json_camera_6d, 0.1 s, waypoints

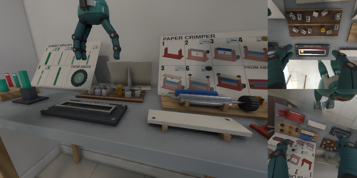R 156 -232 102, 0 97 26, -99 3 -12, 126, tips 0 -75 146, 12 74 147, -12 74 147. L -113 -107 278, -1 97 25, 96 7 -26, 109, tips 0 64 146, 12 -62 147, -12 -62 147. Base. Camera 925, 0 -97 -26
{"right": {"position": [0.156, -0.232, 0.102], "rotation": [0.126, 0.256, -0.958, -0.992, 0.032, -0.122], "gripper": 0.126, "thumb": [0.000, -0.075, 0.146], "index": [0.012, 0.074, 0.147], "middle": [-0.012, 0.074, 0.147]}, "left": {"position": [-0.113, -0.107, 0.278], "rotation": [0.266, -0.244, 0.933, 0.964, 0.073, -0.256], "gripper": 0.109, "thumb": [0.000, 0.064, 0.146], "index": [0.012, -0.062, 0.147], "middle": [-0.012, -0.062, 0.147]}, "base": [0.000, 0.000, 0.000]}

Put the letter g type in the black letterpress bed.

{"right": {"position": [0.156, -0.232, 0.103], "rotation": [0.126, 0.256, -0.959, -0.992, 0.032, -0.122], "gripper": 0.126, "thumb": [0.000, -0.075, 0.146], "index": [0.012, 0.074, 0.147], "middle": [-0.012, 0.074, 0.147]}, "left": {"position": [-0.120, -0.110, 0.294], "rotation": [0.394, -0.232, 0.889, 0.919, 0.105, -0.379], "gripper": 0.089, "thumb": [0.000, 0.056, 0.146], "index": [0.012, -0.049, 0.147], "middle": [-0.012, -0.049, 0.147]}, "base": [0.001, -0.001, 0.000]}
